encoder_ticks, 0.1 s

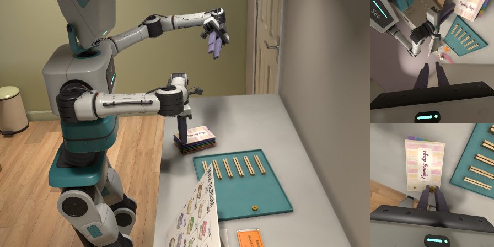R joints 91 8 -101 95 -90 79 -109, 395 26 887, 0 0 -100, 27 -96 0, 18. L joints 102 40 -97 51 -12 93 154, 544 150 1203, -19 -93 -32, 58 16 -80, 22. Torso joints 376. Base. Camera 387 -1418 1761, 1 87 -49, 100 -5 -6
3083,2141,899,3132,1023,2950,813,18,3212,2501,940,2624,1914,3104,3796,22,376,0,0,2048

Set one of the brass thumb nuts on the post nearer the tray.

3083,2141,898,3132,1023,2950,813,33,3212,2501,940,2624,1914,3104,3796,22,376,0,0,2048
